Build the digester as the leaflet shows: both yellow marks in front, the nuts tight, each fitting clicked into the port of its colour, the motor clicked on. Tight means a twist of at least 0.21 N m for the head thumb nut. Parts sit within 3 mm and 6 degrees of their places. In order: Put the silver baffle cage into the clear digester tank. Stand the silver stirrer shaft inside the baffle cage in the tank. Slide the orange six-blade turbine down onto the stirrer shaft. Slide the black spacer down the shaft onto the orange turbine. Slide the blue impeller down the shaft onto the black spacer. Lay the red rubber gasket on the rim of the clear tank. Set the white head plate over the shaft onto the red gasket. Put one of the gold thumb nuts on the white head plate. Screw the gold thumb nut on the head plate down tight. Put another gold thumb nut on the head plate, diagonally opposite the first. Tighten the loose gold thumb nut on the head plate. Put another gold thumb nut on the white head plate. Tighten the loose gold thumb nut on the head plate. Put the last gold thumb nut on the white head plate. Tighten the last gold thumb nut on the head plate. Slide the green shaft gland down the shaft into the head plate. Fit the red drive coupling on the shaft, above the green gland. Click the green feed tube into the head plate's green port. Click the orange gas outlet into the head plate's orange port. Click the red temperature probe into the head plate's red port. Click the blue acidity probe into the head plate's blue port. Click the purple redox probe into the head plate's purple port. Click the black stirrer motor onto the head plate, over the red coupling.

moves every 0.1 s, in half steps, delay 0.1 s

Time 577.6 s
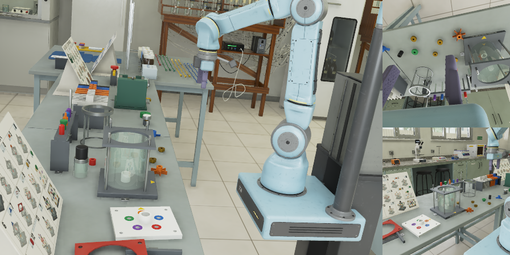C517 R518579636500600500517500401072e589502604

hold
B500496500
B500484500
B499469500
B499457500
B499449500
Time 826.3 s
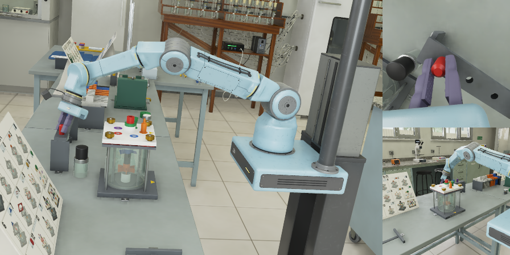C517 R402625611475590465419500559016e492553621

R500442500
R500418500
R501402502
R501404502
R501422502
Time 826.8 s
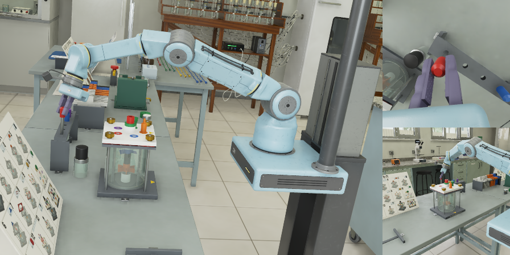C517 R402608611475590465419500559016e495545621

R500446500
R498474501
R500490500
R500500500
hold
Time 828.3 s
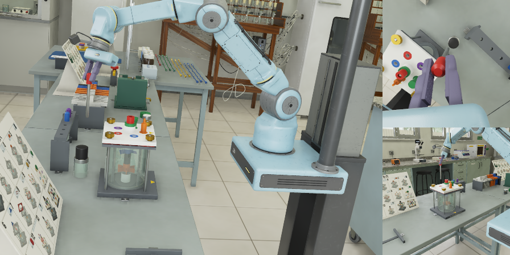C517 R429576595479590462412500548016e520513611

R603514441499488498500
R577516457499492498500
R549512473500494500500
R523508487
R507502497
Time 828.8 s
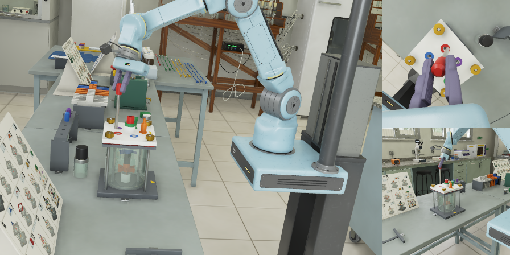C517 R452578581482590460408500539016e537501607

hold
hold
hold
hold
R499510498501500497500
R499518498
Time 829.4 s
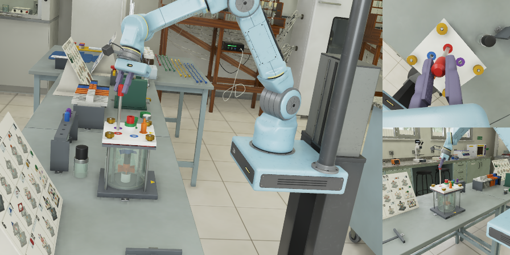C517 R453579581483590460408500539016e537501607

R500524500502500499500
R501528502
R500546500
R500570500
R500582500
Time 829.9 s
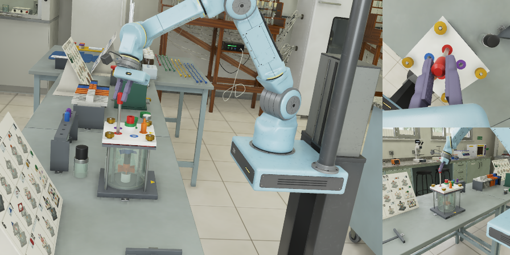C517 R453587581484591461408500539016e534503606

R500584500
R500572500
R502554499
R501534502
R500526500
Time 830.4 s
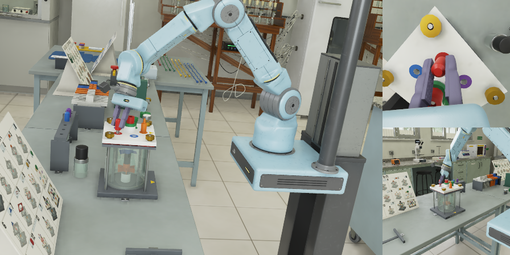C517 R453607581484591461408500539016e526510603

R500518500
R499520498
R499522498
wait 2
R500508500
R500496500
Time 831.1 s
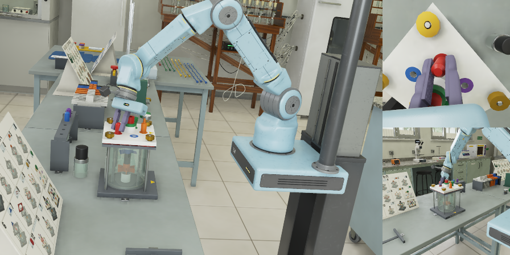C517 R453609581483590460408500539016e525511604

R500492500
hold
hold
R500492500500500500510
hold
hold
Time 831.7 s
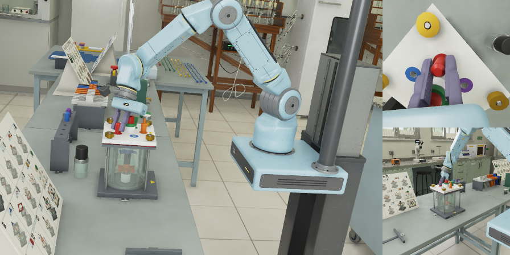C517 R453608581483590461408500539021e526511604

hold
R500496500
R498484501
R496468502
R498454501
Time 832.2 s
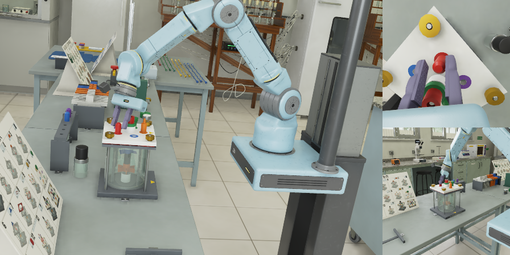C517 R453605581484590461408500539027e526510604

R493458510500504500500
R479476525500510500500
R459498550500514500508
R440510574500522500500
R429514590500526500500
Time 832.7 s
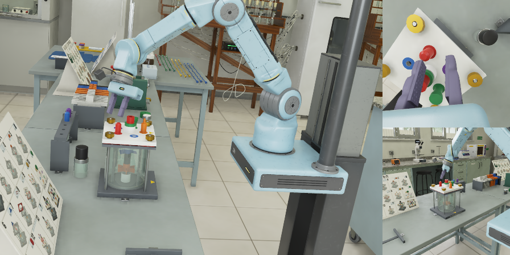C517 R446599589480591462412500547034e527508606

R423518595500526500500
R421522596500526500500
R423522595500526500500
R425520594500528500500
R424522597501528502500
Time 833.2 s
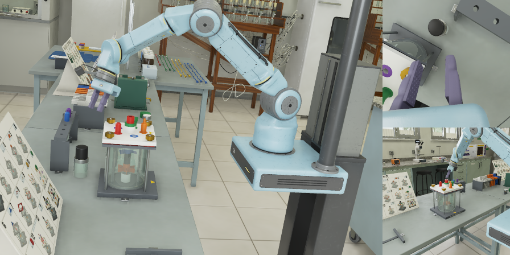C517 R426604615472591468426501568035e513519614

R424522597501526502500
R424522597501526502500
R427522594498526501500
R429520588498526501500
R439516577501522502500
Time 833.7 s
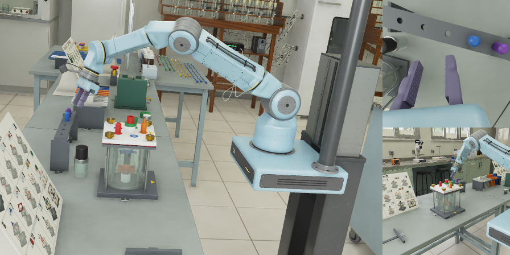C517 R406610642465591476446502584035e498536627

R457512551501514502500
R477506526501508502500
R492502510
hold
hold
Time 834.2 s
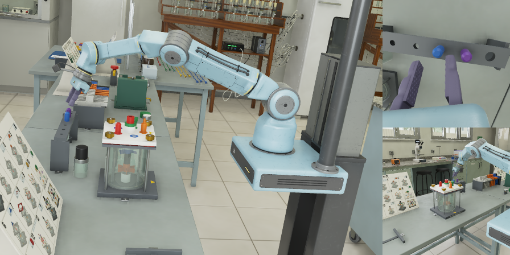C517 R398612652463591480454501589035e492548635

R499500498
R500510496
R502530495
R499548494
R496554491
R495546489
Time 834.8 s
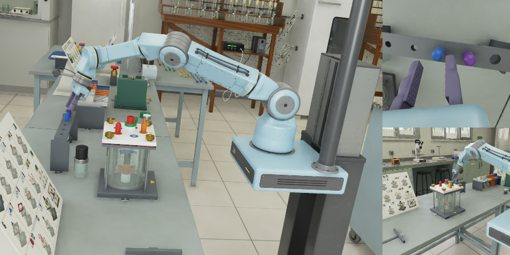C517 R398618651463591480454501589035e492550635

R494532487
R496518491
hold
hold
R500498500500500500475
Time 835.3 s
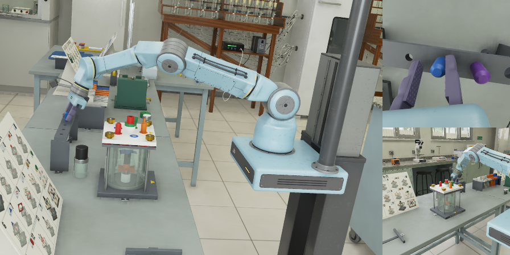C517 R397626649463591480454501589035e490555634

hold
hold
hold
hold
hold
